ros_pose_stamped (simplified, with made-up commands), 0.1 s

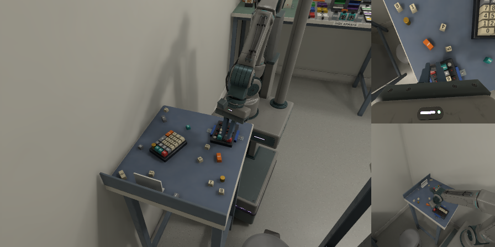R 427 56 917, 30 -5 -95, -12 -99 1, 14. Base. Camera 1063 278 1563, -63 -40 -66, -50 87 -4
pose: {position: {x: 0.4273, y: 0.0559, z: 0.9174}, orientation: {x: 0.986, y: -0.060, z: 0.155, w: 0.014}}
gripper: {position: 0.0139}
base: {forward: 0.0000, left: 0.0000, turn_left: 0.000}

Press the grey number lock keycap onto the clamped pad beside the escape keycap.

pose: {position: {x: 0.3997, y: 0.0608, z: 0.9113}, orientation: {x: 0.987, y: 0.052, z: 0.153, w: -0.004}}
gripper: {position: 0.0000}
base: {forward: -0.0001, left: 0.0000, turn_left: 0.000}
